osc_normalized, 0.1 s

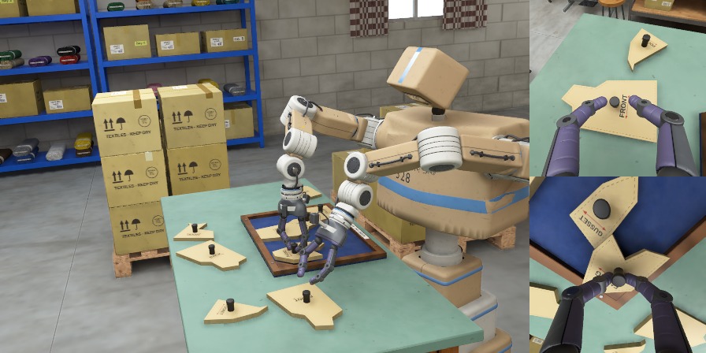R 463 -151 874, 4 2 -100, -32 95 1, 11, tips 0 -13 146, 0 15 146. L 571 59 897, 68 0 -73, 0 -100 0, 31, tips 0 24 146, 0 -23 147. Base. Camera 1292 1038 1508, -51 -81 -28, -83 55 -7

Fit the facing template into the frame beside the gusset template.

[0.002, 0.000, -0.013, 0.000, 0.000, 0.000, 1.00, 0.000, 0.000, 0.000, 0.000, 0.000, 0.000, 0.000, 0.000, 0.000, 0.000, 0.000, 0.000, 0.50, 0.000, 0.000, 0.000, 0.000, 0.000, 0.000, 0.000, 0.000, 0.000]
